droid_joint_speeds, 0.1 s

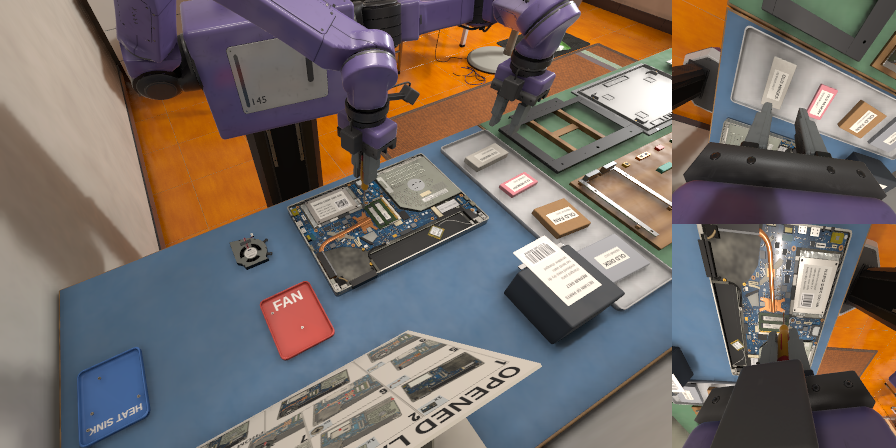R joints 151 -12 49 92 3 -71 142, 395 89 932, 0 0 -100, -91 -42 0, 16. L joints 106 101 91 124 -34 -133 5, 350 429 922, 0 0 -100, 93 37 0, 34. Torso joints 632. Base. Camera 846 -97 1390, -60 16 -78, 31 95 -4

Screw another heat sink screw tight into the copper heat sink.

[0.00, 0.00, 0.00, 0.00, 0.00, 0.00, 0.00, 1.00, 0.00, 0.00, 0.00, 0.00, 0.00, 0.00, 0.00, 0.64, 0.000, 0.000, 0.000, 0.00]
